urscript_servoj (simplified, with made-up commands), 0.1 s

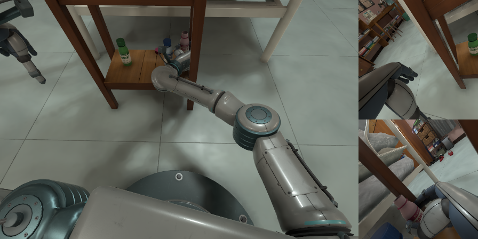R joints 80 -13 79 50 -27 96 -24, 725 138 234, 93 34 -16, 35 -93 3, 34, tips 19 21 122, 24 70 122, 10 70 127, -8 28 66, -17 31 57. L joints 93 107 127 128 27 137 -170, 351 449 382, 0 0 -100, -65 -76 0, 93, tips 15 10 122, 21 -103 119, 4 -105 123, -13 -106 119, -28 -102 98. Torso joints 22. Camera 116 16 663, 50 12 -86, 24 -97 0
right: servoj([1.3917, -0.2340, 1.3845, 0.8667, -0.4775, 1.6737, -0.4223])
right: rq_move(161)
right: set_thumb([0.019, 0.021, 0.122])
right: set_index([0.024, 0.070, 0.122])
right: set_middle([0.010, 0.070, 0.127])
right: set_ring([-0.008, 0.028, 0.066])
right: set_little([-0.017, 0.031, 0.057])
left: servoj([1.6225, 1.8609, 2.2133, 2.2344, 0.4694, 2.3845, -2.9634])
left: rq_move(0)
left: set_thumb([0.015, 0.010, 0.122])
left: set_index([0.021, -0.103, 0.119])
left: set_middle([0.004, -0.105, 0.123])
left: set_ring([-0.013, -0.106, 0.119])
left: set_little([-0.028, -0.102, 0.098])
set_torso([0.022])

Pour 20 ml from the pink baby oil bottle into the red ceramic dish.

right: servoj([1.3902, -0.2335, 1.3844, 0.8665, -0.4759, 1.6732, -0.4227])
right: rq_move(119)
right: set_thumb([0.018, 0.012, 0.122])
right: set_index([0.024, 0.082, 0.123])
right: set_middle([0.010, 0.083, 0.124])
right: set_ring([-0.008, 0.028, 0.069])
right: set_little([-0.017, 0.031, 0.059])
left: servoj([1.6216, 1.8606, 2.2155, 2.2339, 0.4688, 2.3866, -2.9651])
